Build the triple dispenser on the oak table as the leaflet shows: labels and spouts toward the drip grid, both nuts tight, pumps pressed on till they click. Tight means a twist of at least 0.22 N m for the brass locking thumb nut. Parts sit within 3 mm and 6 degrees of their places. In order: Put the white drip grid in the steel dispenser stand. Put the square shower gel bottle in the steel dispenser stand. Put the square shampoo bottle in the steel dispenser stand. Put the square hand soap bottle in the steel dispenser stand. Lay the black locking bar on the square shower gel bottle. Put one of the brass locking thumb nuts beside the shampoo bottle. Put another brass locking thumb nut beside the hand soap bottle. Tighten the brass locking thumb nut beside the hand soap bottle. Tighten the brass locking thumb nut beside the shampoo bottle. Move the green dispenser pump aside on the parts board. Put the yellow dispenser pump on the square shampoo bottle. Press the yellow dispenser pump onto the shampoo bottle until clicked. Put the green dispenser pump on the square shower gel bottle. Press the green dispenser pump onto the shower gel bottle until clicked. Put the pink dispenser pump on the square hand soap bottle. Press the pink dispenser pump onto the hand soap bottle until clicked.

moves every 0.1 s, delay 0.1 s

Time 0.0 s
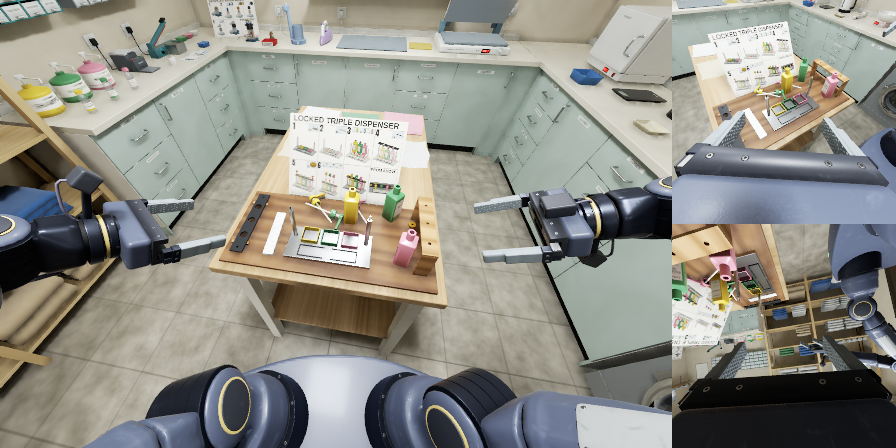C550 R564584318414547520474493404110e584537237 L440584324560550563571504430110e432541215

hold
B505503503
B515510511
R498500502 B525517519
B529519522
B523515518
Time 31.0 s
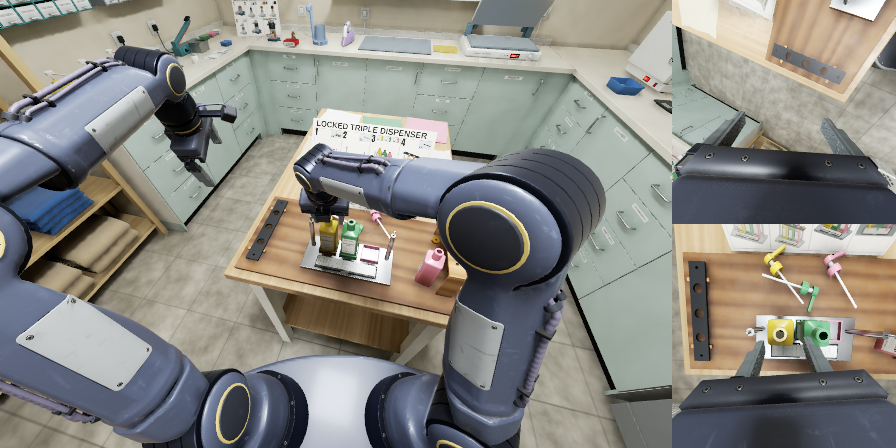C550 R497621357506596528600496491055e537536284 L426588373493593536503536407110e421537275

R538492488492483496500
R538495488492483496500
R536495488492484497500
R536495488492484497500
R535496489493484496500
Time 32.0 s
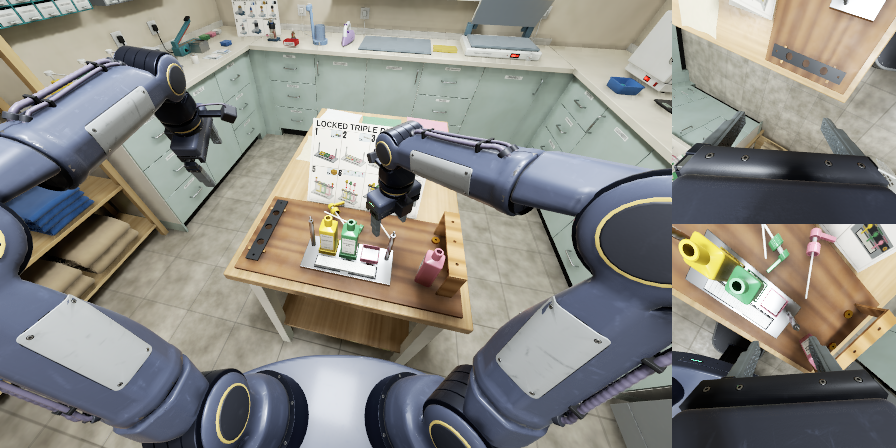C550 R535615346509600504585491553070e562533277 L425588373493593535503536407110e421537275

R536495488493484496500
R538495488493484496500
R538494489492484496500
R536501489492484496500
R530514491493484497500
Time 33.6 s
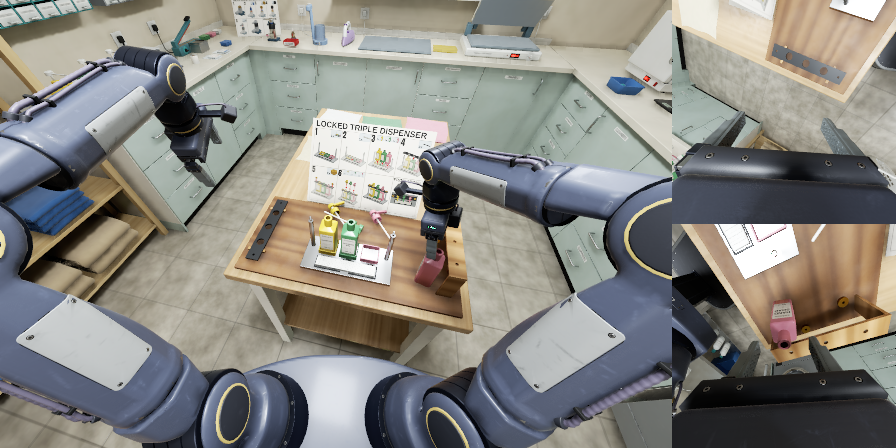C550 R562624338521597488549500587070e570534276 L425588373493593536503536407110e421537275

R507532496500498500500
R507533495
R506527495
R505519496
R503510498
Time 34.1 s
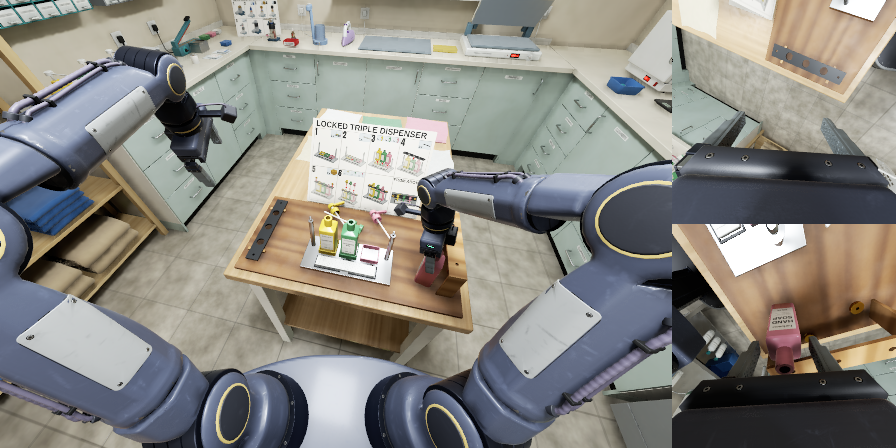C550 R565639336521597488547500588070e569536281 L425588373493593535503536407110e421537275

R501502499
hold
R500499499501500500460
R500499499501500500460
R500500499500500500460
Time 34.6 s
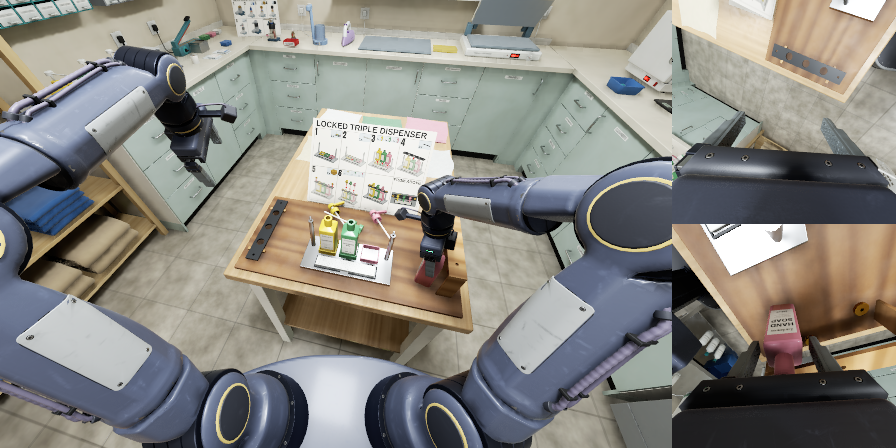C550 R566642336521597489547500588070e569537282 L425588373493593536503536407110e421537275

hold
hold
R500499499500500500460
R500499499500500500460
R500499499500500500490
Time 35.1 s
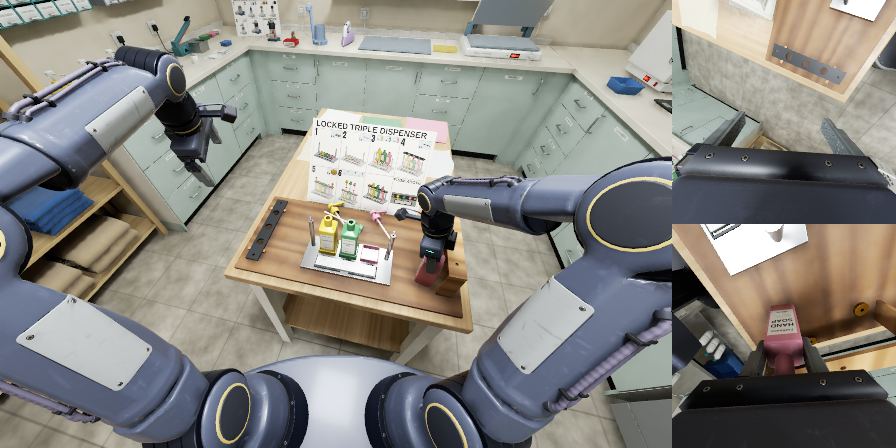C550 R566642336521597489547500588048e569537282 L425588373493593535503536407110e421537275

R500497500500500500490
R498488504500499500490
R495478507500498500500
R490478503501492500500
R485482497501485500500
R484488492500482500500
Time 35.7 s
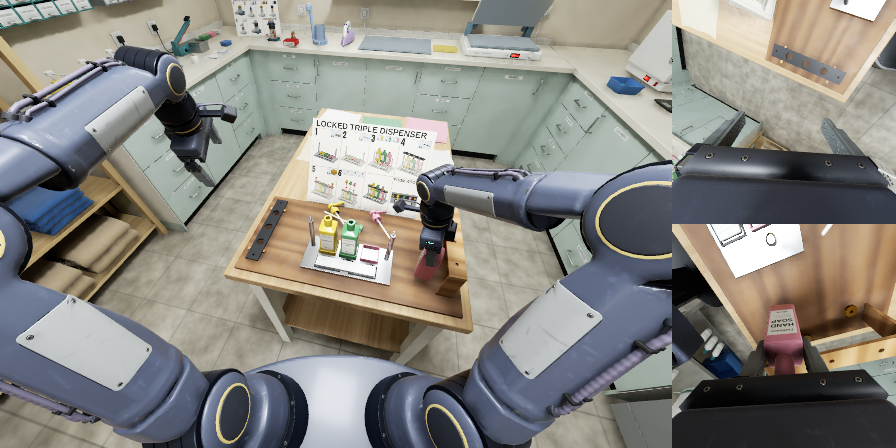C550 R564635338522597490542500591048e569536280 L425588373493593535503536407110e421537274

R484492491500482500500
R486495490500482500500
R486495490500481500500
R486495491500481500500
R486494491500482500500
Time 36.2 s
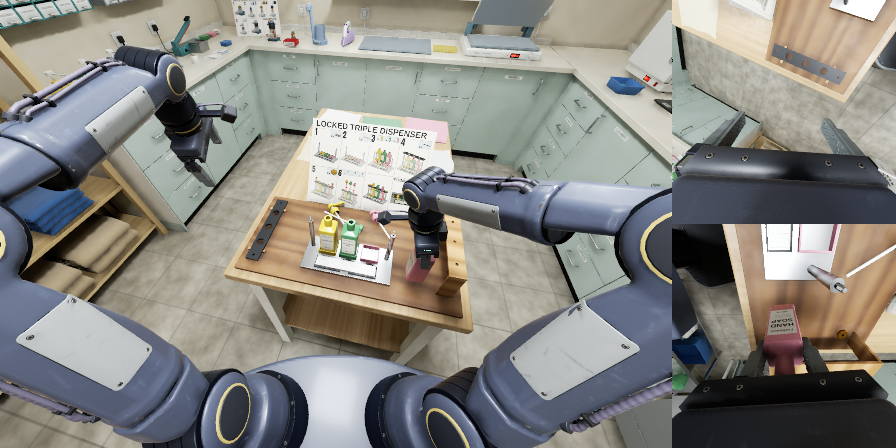C550 R555631333524597498509500600048e570534274 L425588373493593535503536407110e421537275

R486494491500482500500
R486495491500482500500
R486495493500482500500
R486495494500482500500
R485495495500481500500
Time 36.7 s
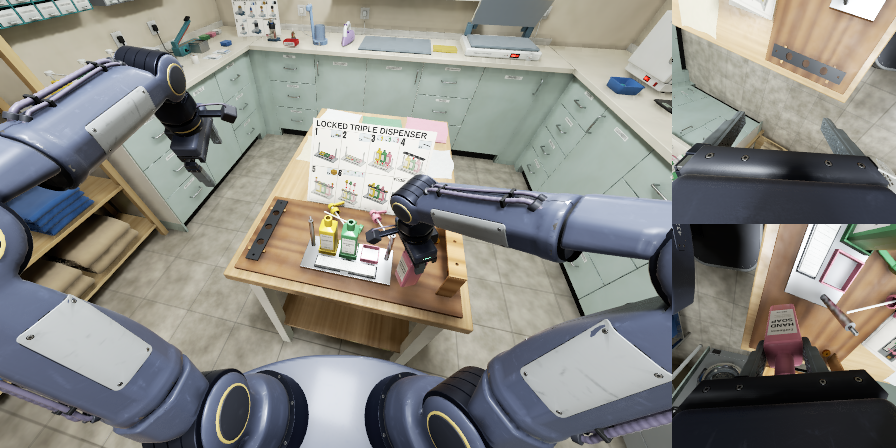C550 R547629329523597507471500596048e572533268 L425588373493593535503536407110e421537275

R485496497500482500500
R484496499500482500500
R483497501500482500500
R484497503500482500500
R485497506500482501500
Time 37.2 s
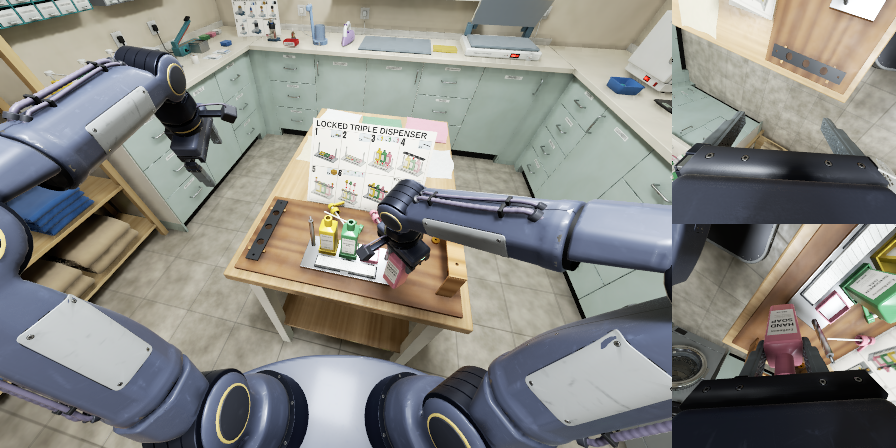C550 R539628329520597514443500582048e572533268 L425588373493593535503536407110e421537275

R485498507500482501500
R485498509500481500500
R485499510500482500500
R486499511501482500500
R487499513501482500500e493501508
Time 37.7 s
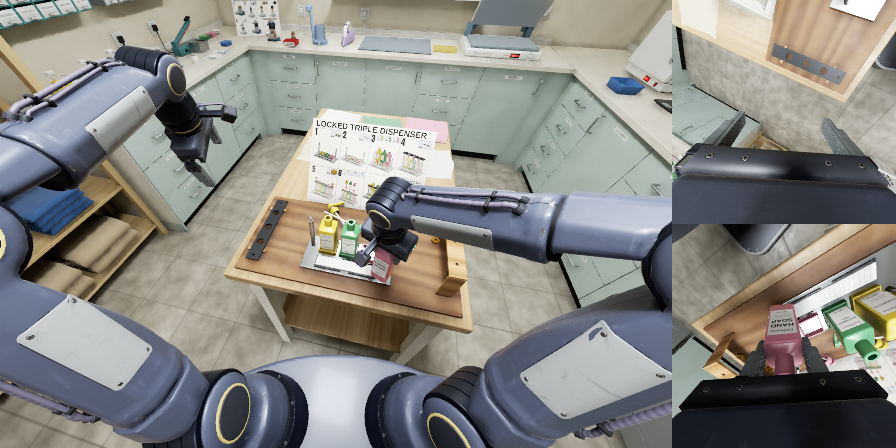C550 R531627333514597519419500558048e570533272 L425588373493593536503536407110e421537275

R488500514500482500500
R490501517500482500500
R494502519500484500500
R498503523501489501500
R502504525501494501500
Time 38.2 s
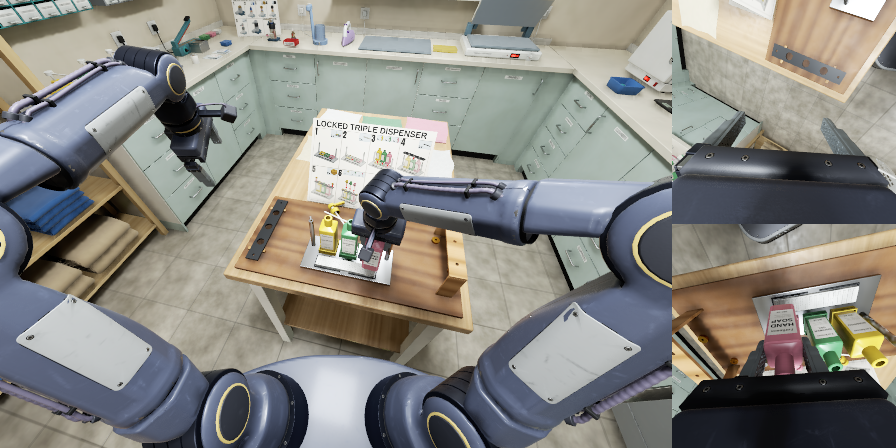C550 R525628342507597523404500528048e567534278 L425588373493593536503536407110e421537275

R505504525
R506504521
R504502512
hold
R500498499
